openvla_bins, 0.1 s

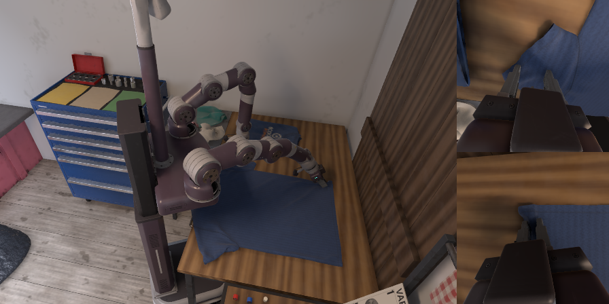R 484 158 1476, 59 62 51, -1 64 -77, 17. L 70 33 1604, -4 77 63, -19 62 -76, 51. Base. Camera 1865, 3 -77 -64

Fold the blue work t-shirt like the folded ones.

128 129 127 128 128 130 30 128 128 128 128 128 128 137 128 128 128
